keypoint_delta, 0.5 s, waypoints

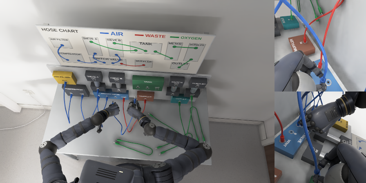R -23 1191 476, 7 28 96, -100 0 8, 2, tips 14 34 124, 16 56 126, 7 45 63, -10 43 56, -22 42 51. L -175 1309 494, -16 62 77, -98 -21 -4, 1, tips 12 -35 124, 16 -58 126, 7 -45 62, -10 -43 56, -22 -42 51. Base. Camera 1442, 0 91 42, 100 1 0

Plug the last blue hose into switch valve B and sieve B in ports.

R500500500496500500505500499t505528488i506470484m500500500r500499500l501500501 L500500500504501500496499500t501484495i503517494m500500500r500500500l501501500 B500500500
